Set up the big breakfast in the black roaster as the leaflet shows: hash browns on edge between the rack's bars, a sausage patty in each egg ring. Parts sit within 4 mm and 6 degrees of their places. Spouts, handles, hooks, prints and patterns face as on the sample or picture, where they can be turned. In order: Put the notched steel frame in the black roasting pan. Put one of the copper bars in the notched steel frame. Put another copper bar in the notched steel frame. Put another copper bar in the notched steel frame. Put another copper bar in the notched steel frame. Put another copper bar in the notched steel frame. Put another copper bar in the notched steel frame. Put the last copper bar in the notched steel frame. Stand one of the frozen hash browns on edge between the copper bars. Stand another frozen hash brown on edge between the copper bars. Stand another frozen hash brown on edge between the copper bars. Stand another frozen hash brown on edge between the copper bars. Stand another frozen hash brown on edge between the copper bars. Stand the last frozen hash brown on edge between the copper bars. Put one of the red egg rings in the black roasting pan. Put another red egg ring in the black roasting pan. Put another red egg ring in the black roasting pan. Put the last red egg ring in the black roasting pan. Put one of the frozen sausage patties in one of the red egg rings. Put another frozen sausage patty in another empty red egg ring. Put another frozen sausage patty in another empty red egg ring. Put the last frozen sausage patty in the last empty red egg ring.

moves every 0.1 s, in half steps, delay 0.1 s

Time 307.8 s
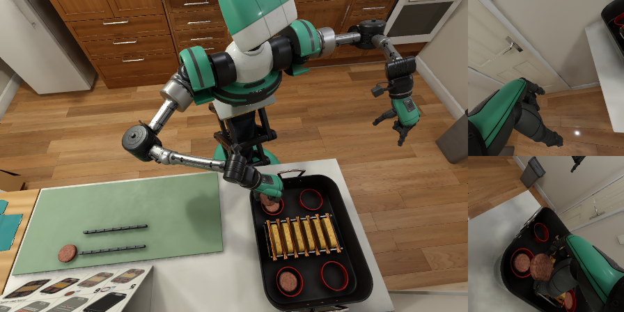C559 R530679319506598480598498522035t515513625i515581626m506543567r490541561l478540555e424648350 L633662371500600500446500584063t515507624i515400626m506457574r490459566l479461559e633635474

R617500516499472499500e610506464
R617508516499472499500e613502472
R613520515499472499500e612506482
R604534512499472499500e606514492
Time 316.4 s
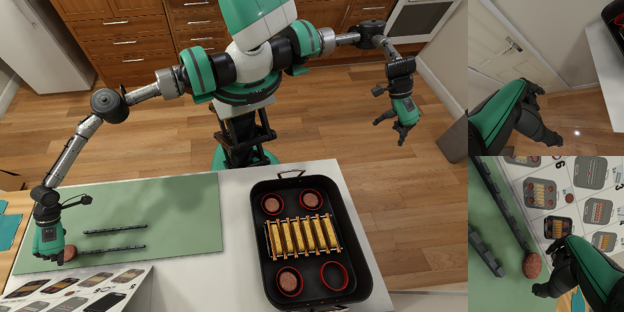C559 R353697275461590482537497407044t515506625i515588626m506543574r490540566l479539560e394637380 L633662371500600500446500584063t515507624i515400626m506457574r490459566l479461559e633635474

R503518497
R501520499
R500518500
R500518500
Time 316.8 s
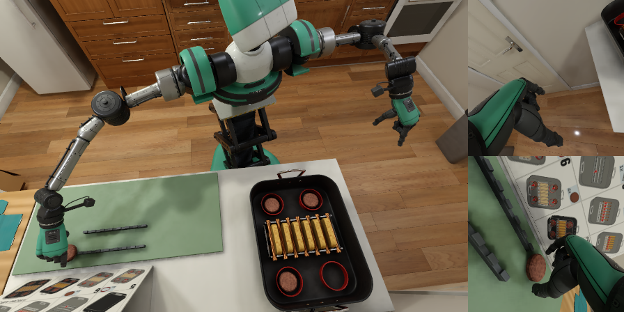C559 R353701274461590482537497407044t515507625i515588626m506543574r490540566l479539560e395638379 L633662371500600500446500584063t515507624i515400626m506457574r490459566l479461559e633635474

R500514500
hold
hold
hold
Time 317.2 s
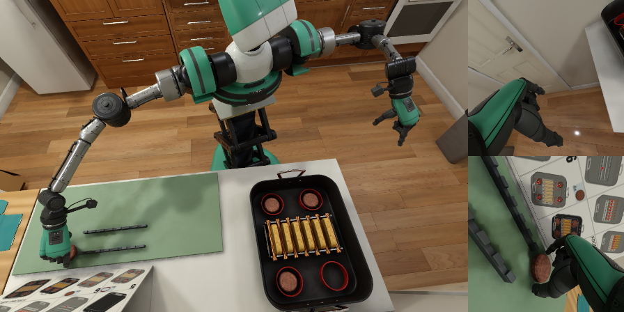C559 R353704274461590482537497407044t515507625i515588626m506543574r490540566l479539560e396639378 L633662371500600500446500584063t515507624i515400626m506457574r490459566l479461559e633635474

Rt500503500i500496500
hold
hold
Rt500503500i500496500
Ri500496500
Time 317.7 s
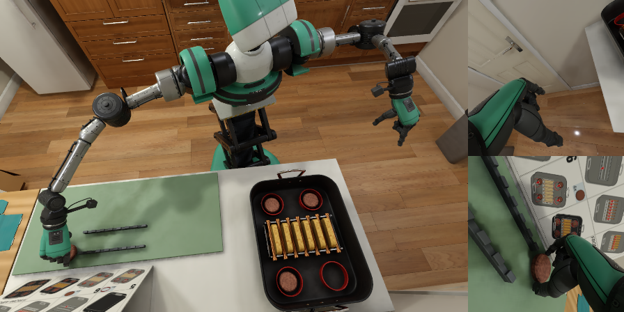C559 R353704274461590482537497407039t515509625i515584626m506543574r490540566l479539560e396639378 L633662371500600500446500584063t515507624i515400626m506457574r490459566l479461559e633635474

Rt500502500i500496500
Rt500503500i500500499
Rt500502500i500497500
Rt501503500i501495500m500500497r500500498l500500498
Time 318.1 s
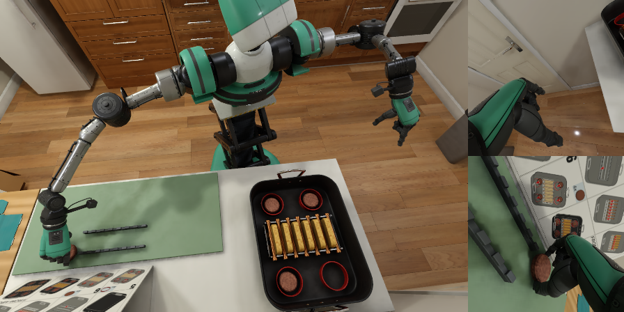C559 R353704274461590482537497407036t515511625i515582625m506543574r490540566l479539560e396639378 L633662371500600500446500584063t515507624i515400626m506457574r490459566l479461559e633635474

Rt501504500i501494500r500500497
Rm500500497r500500497l501500497
Rt500505499m500500497r500500497
Rm500500497r500501498l500500498
Rr500501498l500501498
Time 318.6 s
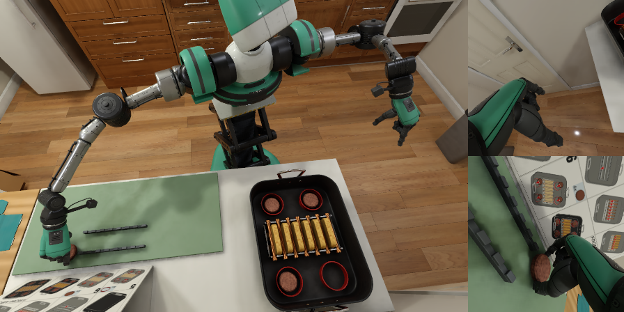C559 R353704274461590482537497407036t515511625i515580626m506543570r490540562l479539556e396639378 L633662371500600500446500584063t515507624i515400626m506457574r490459566l479461559e633635474

hold
hold
R500488500
R500476500
R501464501
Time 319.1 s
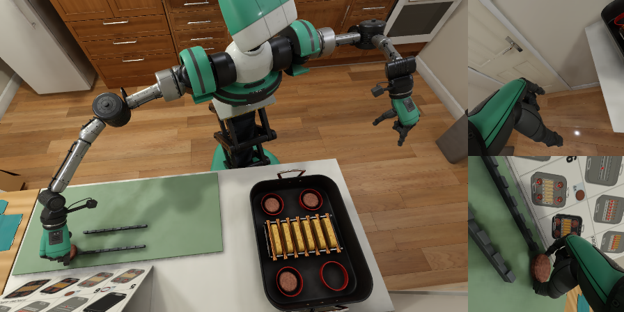C559 R353703274461590482537497407036t515511624i515580626m506543568r490541560l479540555e396639378 L633662371500600500446500584063t515507624i515400626m506457574r490459566l479461559e633635474

R509458502500498500500
R523456504
R539460505500498500500
R557468505500496500500
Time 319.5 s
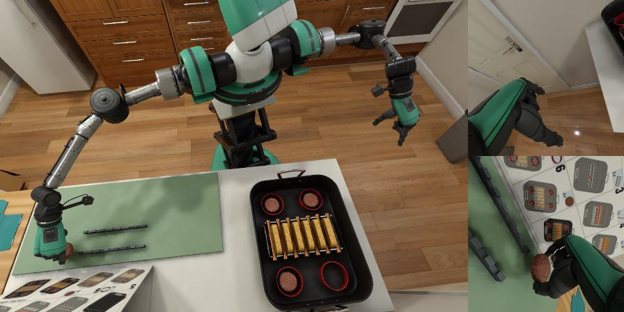C559 R355696275461590482537497407036t515511624i515580626m506543568r490541560l479540555e394636381 L633662371500600500446500584063t515507624i515400626m506457574r490459566l479461559e633635474

R571476507500494500500
R584486511500492500500
R594492511500492500500e489488530
R601496510500492497500e493490526
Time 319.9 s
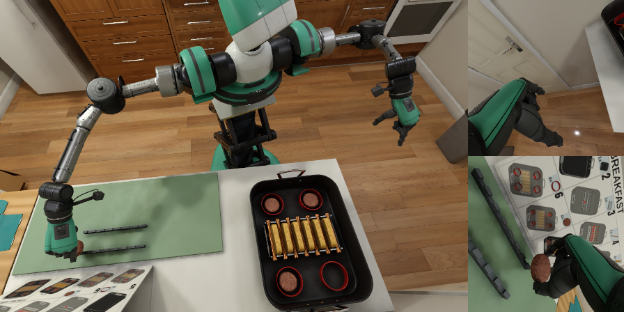C559 R369691276461590480541497409036t515511624i515580626m506543568r490541560l479540555e391631388 L633662371500600500446500584063t515507624i515400626m506457574r490459566l479461559e633635474

R604498509500492497500
R596502513501492499500
R584498511500494500500
R560500508501496499500
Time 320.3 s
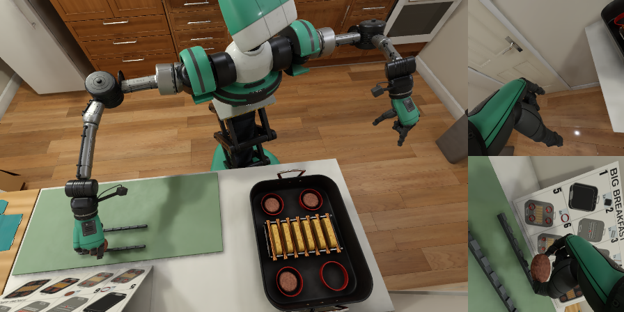C559 R389690278463590478546497411036t515511624i515580626m506543568r490541560l479540555e390629392 L633662371500600500446500584063t515507624i515400626m506457574r490459566l479461559e633635474

R540500503501496499500
R520500502
hold
hold
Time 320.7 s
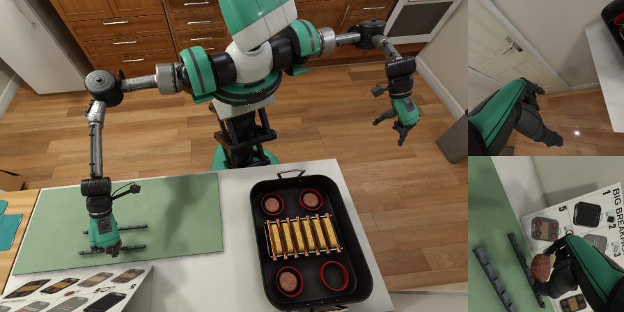C559 R398690279464590477548497412036t515511624i515580626m506543568r490541560l479540555e390629392 L633662371500600500446500584063t515507624i515400626m506457574r490459566l479461559e633635474

hold
B500503505
B499510518
B498520536
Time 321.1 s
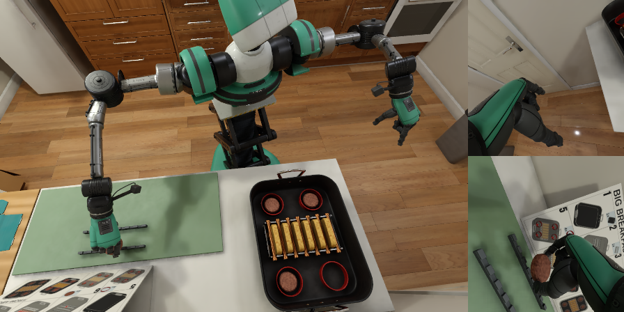C559 R400691279464590477549497413036t515511624i515580626m506543568r490541560l479540555e390629392 L634662372500600500445500584063t515507624i515400626m506457574r490459566l479461559e633635475

B497530553
B497536563
B496538566
B496535562
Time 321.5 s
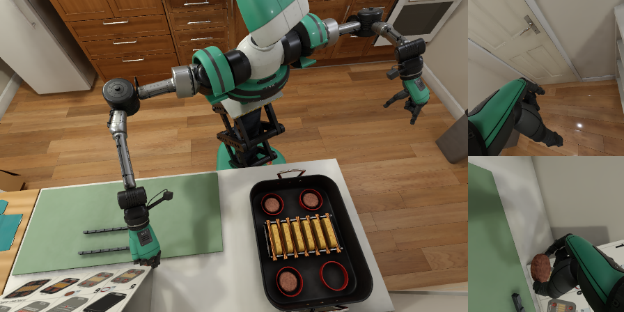C559 R437690271468590472561497421036t515511624i515580626m506543568r490541560l479540555e408629382 L654662398500600500433500575063t515507624i515400626m506457574r490459566l479461559e637635496

B497528551
B498518534
B499507515
hold
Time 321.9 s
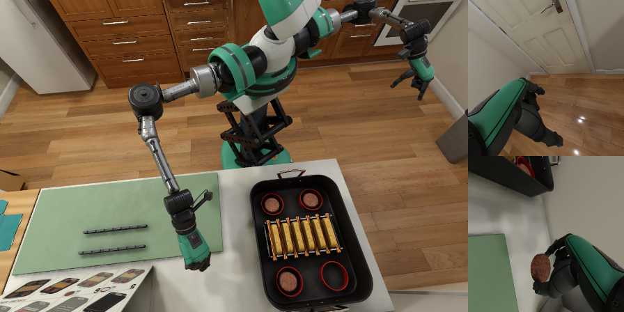C559 R469689269471590468571497429036t515511624i515580626m506543568r490541560l479540555e428629374 L668662423499600499425500566063t515507624i515400626m506457574r490459566l479461559e639635521

hold
hold
hold
hold
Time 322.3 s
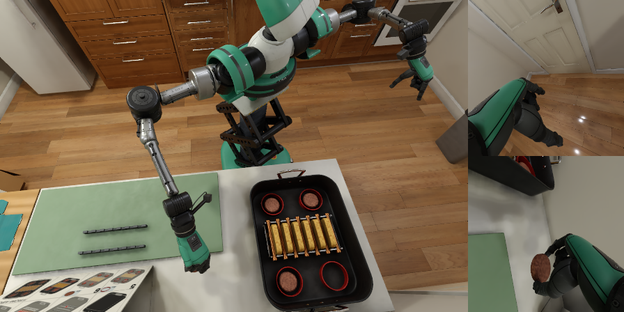C559 R467691268472590468571497429036t515511624i515580626m506543568r490541560l479540555e428629374 L667662422500600500425500566063t515507624i515400626m506457574r490459566l479461559e638635521

Rt501505500m500501499
hold
hold
hold
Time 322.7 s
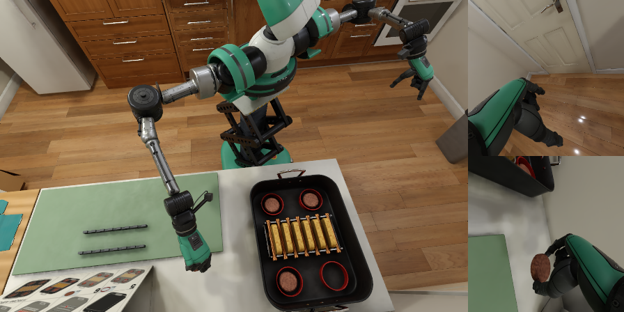C559 R468690268472590468571497429036t516511624i515580626m506544567r490541560l479540555e429629374 L667662422500600500425500566063t515507624i515400626m506457574r490459566l479461559e638635521

R501496501
R504484501500498500500
R514472499
R537462498500496500500
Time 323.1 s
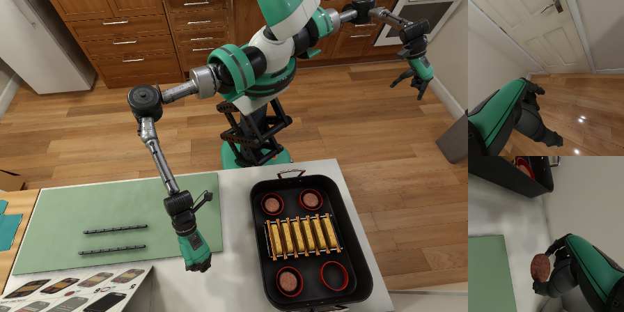C559 R468688268472590468571497430036t516511624i515580626m506544567r490541560l479540555e428629374 L668662422500600500425500566063t515507624i515400626m506457574r490459566l479461559e638635521

R563460495500492500500
R588464495500490500500
R604474494499490501500
R613482493499490501500
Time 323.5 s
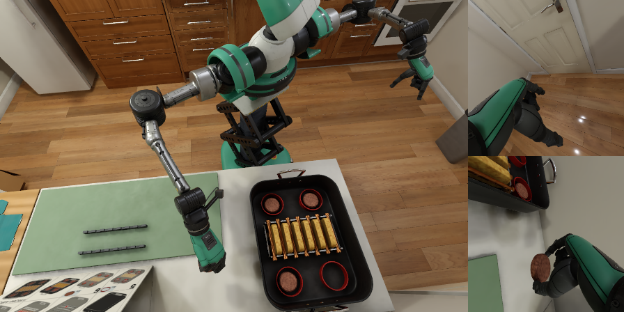C559 R482681268474590467575497434036t516511624i515580626m506544567r490541560l479540555e431630371 L667662422500600500425500566063t515507624i515400626m506457574r490459566l479461559e638635521

R613490493500490500500
R613494493499490499500
R613496493499490499500
R613496493497490500500
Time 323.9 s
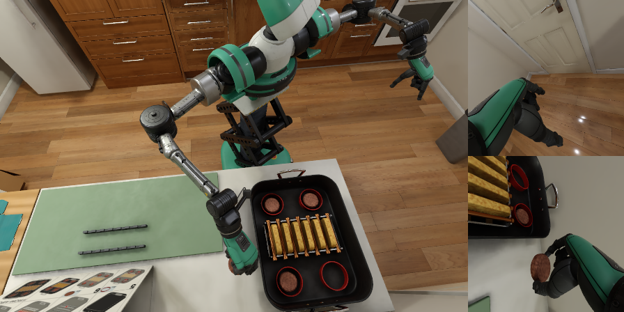C559 R505679266476590464579497439036t516511624i515580626m506544567r490541560l479540555e439637361 L667662422500600500425500566063t515507624i515400626m506457574r490459566l479461559e638635521

R613496493500490500500
R613496493500490500500
R611496492500490500500e577520459
R611496492497490500500e580514461
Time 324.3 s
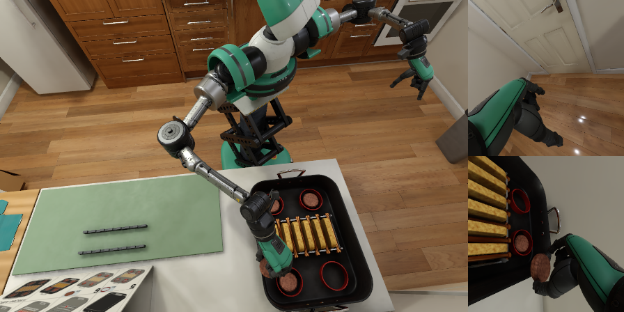C559 R528679265478590463583497445036t516511624i515580626m506544567r490541560l479540555e453644351 L668662422500600500425500566063t515507624i515400626m506457574r490459566l479461559e638635521

R613496493497490500500
R613500493497490500500
R613500493499490499500
R610506494499490499500
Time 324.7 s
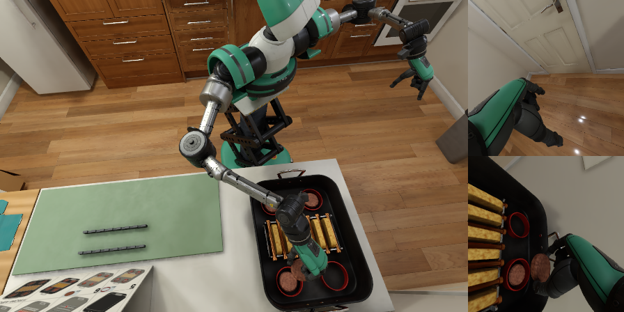C559 R551679263480590461587497451036t516511624i515580626m506544567r490541560l479540555e470647344 L668662422500600500425500566063t515507624i515400626m506457574r490459566l479461559e638635521

R607514494499490499500
R596526494499492499500
R583538497499492501500
R562552496499492501500
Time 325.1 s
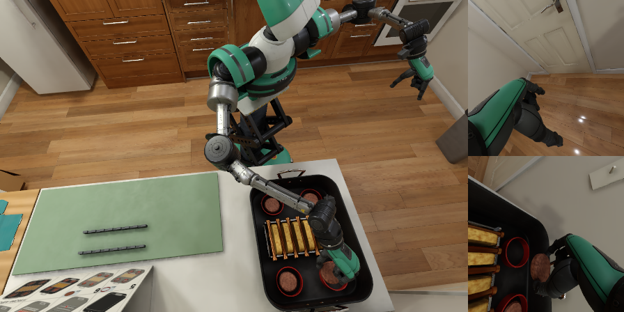C559 R572682262483590460590497456036t516511624i515580626m506544567r490541560l479540555e489648342 L668662422500600500425500566063t515507624i515400626m506457574r490459566l479461559e638635521

R545558497499492499500
R524554497499494499500
R510542498
R501522499
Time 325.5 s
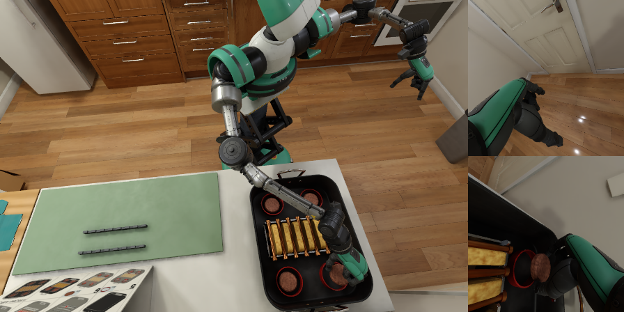C559 R580693262485590459592497460036t516511624i515580626m506544567r490541560l479540555e500652343 L668662422500600500425500566063t515507624i515400626m506457574r490459566l479461559e638635521

hold
hold
R497504500503498503500
R497510500504498504500
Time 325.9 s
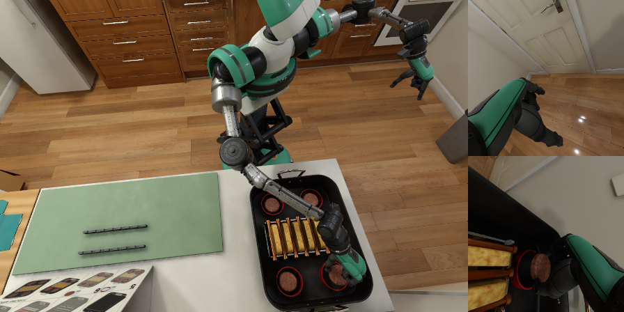C559 R580695262485590458592497461036t516511624i515580626m506544567r490541560l479540555e500653343 L668662422500600500425500566063t515507624i515400626m506457574r490459566l479461559e638635521

R499514501505500507500
R500516503503500505500
R500516500
R499514499t499503500i500496500
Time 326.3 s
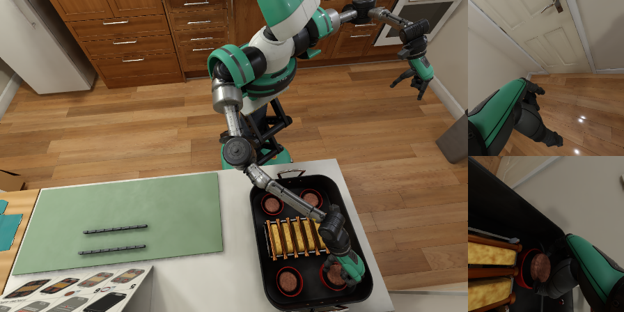C559 R580698262482590461592502461036t516511624i515580626m506544567r490541560l479540555e503653344 L668662422500600500425500566063t515507624i515400626m506457574r490459566l479461559e638635521

R500508500t500501500i500499500
Rt500499500i500501500
Ri500501500
Rt500498500i500502500
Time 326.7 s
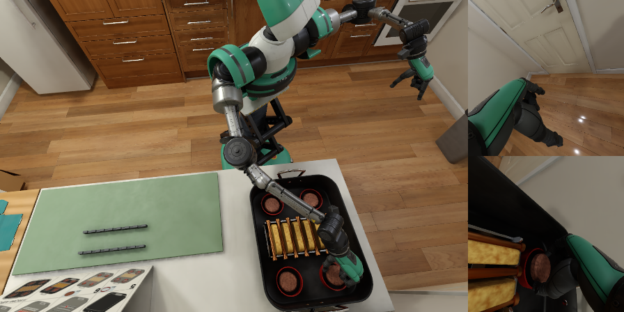C559 R580700262482590461592502461038t516510624i515581626m506544567r490541560l479540555e503654344 L668662422500600500425500566063t515507624i515400626m506457574r490459566l479461559e638635521

Rt500497500i500503500
Rt500498500i500504500m500499503r500500502l500500502
Rm500499505r500499504l500499503
Rm500500505r500499504l500498503
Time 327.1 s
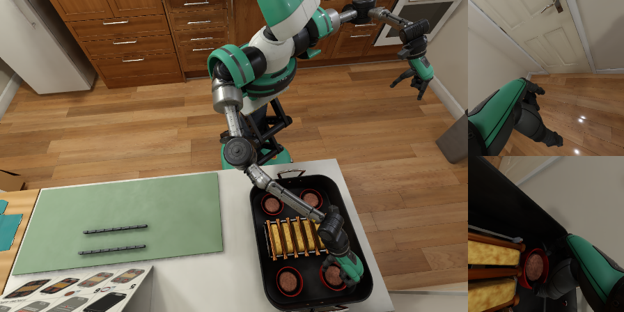C559 R580700262482590461592502461041t515508624i515585626m506544569r491541561l479540556e503654344 L668662422500600500425500566063t515507624i515400626m506457574r490459566l479461559e638635521

Rm500500504l500499502
Rr500500502l500500502
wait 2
R499488499
R497478500t500497500i500503500e496484496
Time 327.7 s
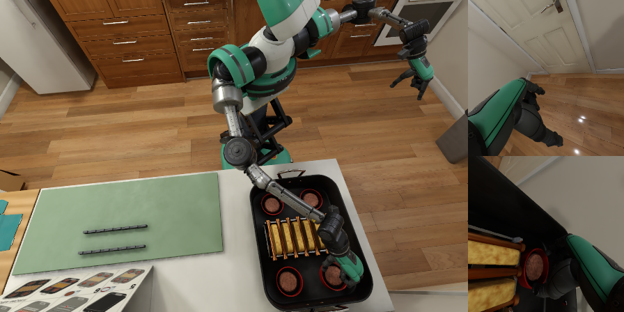C559 R580700262482590461592502461042t516508624i515585626m506543574r491540566l478539559e503654344 L668662422500600500425500566063t515507624i515400626m506457574r490459566l479461559e638635521

R489470498t500492500i500509500
R474472499t500487500i500514500
R453476496t500488500i500512499
R436480494500500497500
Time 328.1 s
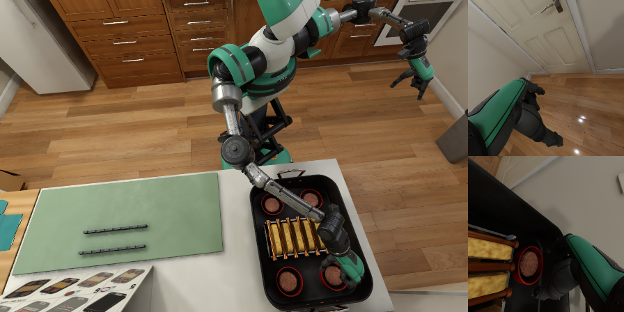C559 R578695261482590461592502461055t515499624i515596626m506543574r491540566l478539559e500651343 L668662422500600500425500566063t515507624i515400626m506457574r490459566l479461559e638634521

R416486489
R403492489500500497500
R400496489500502497500
R404502490498502496500i500504499
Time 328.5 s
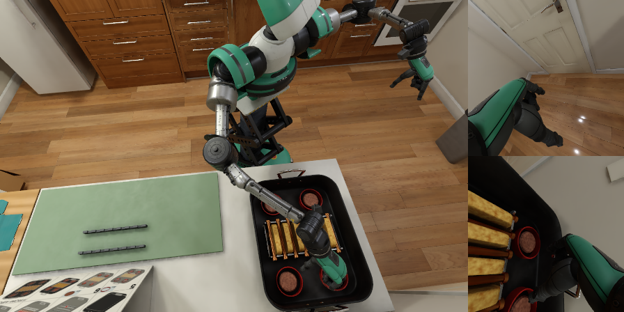C559 R562692259483590460592500461063t515492624i515597626m506543574r491540566l478539559e485651343 L668662422500600500425500566063t515507624i515400626m506457574r490459566l479461559e638634521

R420508491
R436516494
R460518497
R477520499500500500500
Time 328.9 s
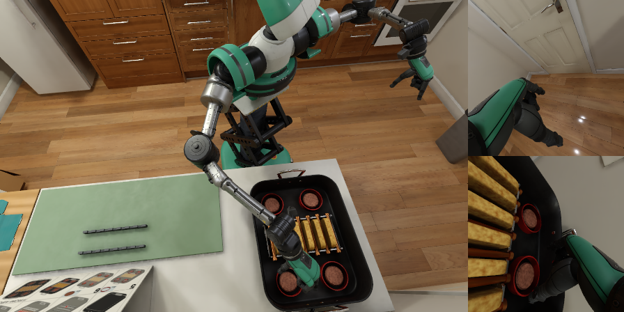C559 R546693257485590459592498460065t515492624i515601625m506543574r491540566l478539559e472652345 L667662422500600500425500566063t515507624i515400626m506457574r490459566l479461559e638634521

R493512499
R497506500
hold
hold
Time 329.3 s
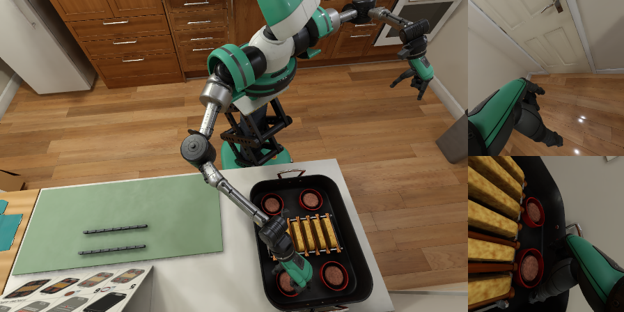C559 R543696257485590459592498460065t515492624i515601625m506543574r491540566l478539559e469652345 L668662422500600500425500566063t515507624i515400626m506457574r490459566l479461559e638634521

R500506500
R501512499
R500522500499500499500
R501524501
R500524500
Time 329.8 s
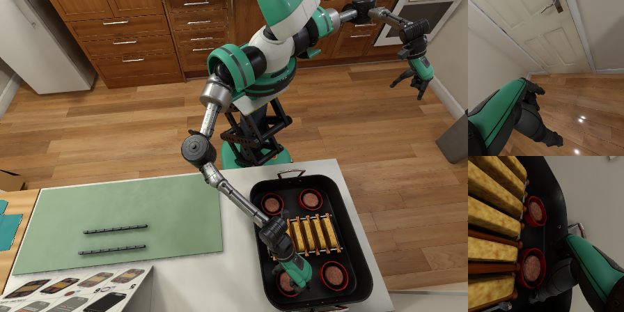C559 R543698257485590459592497460065t515492624i515601625m506543574r491540566l478539559e470653346 L668662422500600500425500566063t515507624i515400626m506457574r490459566l479461559e638634521

R500522500
R500518500
R501514501
R500508500
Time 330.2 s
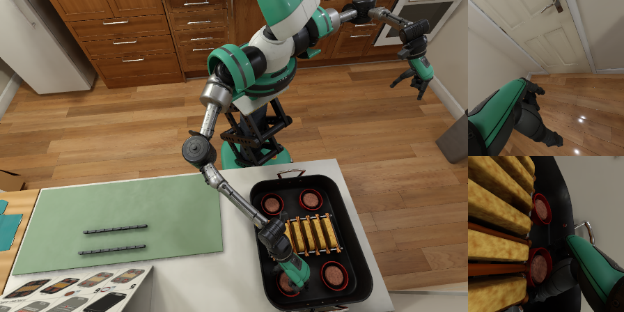C559 R543703257485590459592497460065t515492624i515601625m506543574r491540566l478539559e470655346 L668662422500600500425500566063t515507624i515400626m506457574r490459566l479461559e638634521

hold
hold
Rt500503500i500498500
Rt500505500i500496500
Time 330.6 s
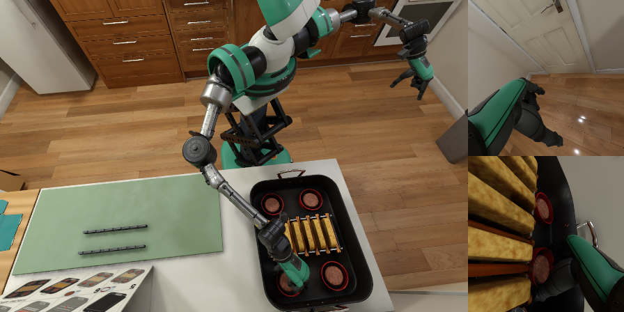C559 R543704257485590459592497460065t515492624i515601625m506543574r491540566l478539559e470655346 L668662422500600500425500566063t515507624i515400626m506457574r490459566l479461559e638634521

Rt500505500i500496500
Rt500504500i500495500
Rt500505500i500495500
Rt500505500i500495500
Rt500502500i500498500
Rt500504501i500495501m500500498r499501498l500500498
Rm500500497r500500497l501500497
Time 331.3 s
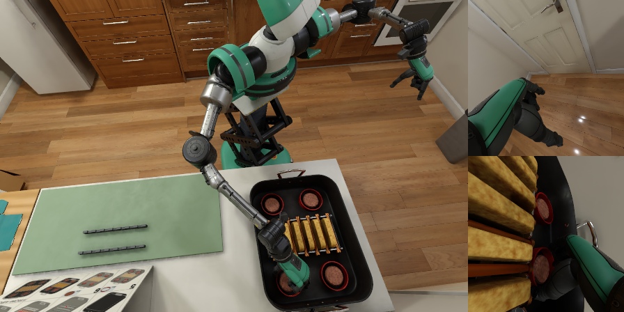C559 R543704257485590459592497460054t516499624i515594625m506543574r491540566l478539559e470655346 L668662422500600500425500566063t515507624i515400626m506457574r490459566l479461559e638634521

Rt499507501i500494501m500500497r500500497
Rm500500497r500500497l501501498
Rm500500497l500501498
Rr500501498
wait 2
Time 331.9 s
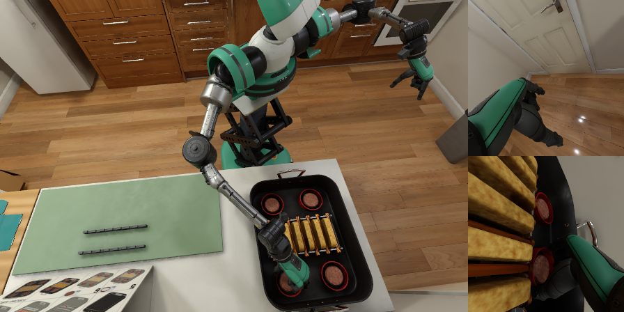C559 R543704257485590459592497460053t515500625i515593626m506543568r490541560l479540555e470655346 L668662422500600500425500566063t515507624i515400626m506457574r490459566l479461559e638634521

R500498500
R499496501
hold
R497496500t501506500m500501499l500500499
R496498499
R496500499
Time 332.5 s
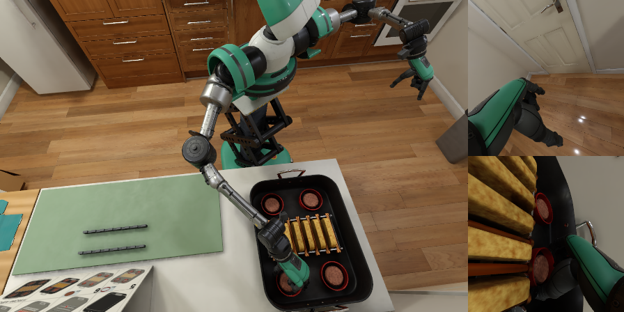C559 R543704257485590459592497460054t515500625i515593626m506544568r490541560l479540554e470655346 L668662422500600500425500566063t515507624i515400626m506457574r490459566l479461559e638634521

hold
R499502501t500503500i500497500
Rt499500500i500500501
Rt500499500i500501500
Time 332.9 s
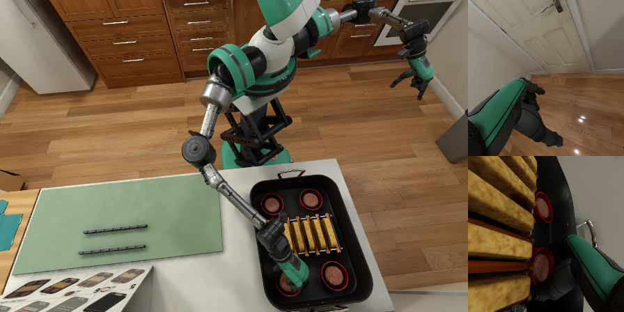C559 R542704257485590459592497460054t515500624i515593626m506544567r490541560l479540554e469655346 L668662422500600500425500566063t515507624i515400626m506457574r490459566l479461559e638634521

Rt500498500i500501500
Rt500498500i500502500
Rt500497500i500503500
Rt500495500i500505499m500499503r500500502l500500502
Rm500499505r500499503
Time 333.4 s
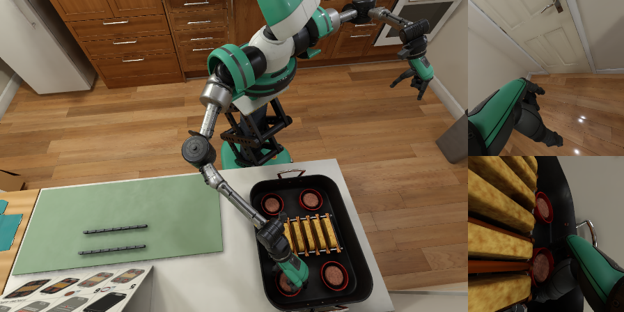C559 R542704257485590459592497460060t515496624i515597626m506544568r490541560l479540554e469655346 L668662422500600500425500566063t515507624i515400626m506457574r490459566l479461559e638634521

Ri500503500m500500505r500499504
Rm500500503l500500502
Rm500500502r500500502
Rr500500502l500500502
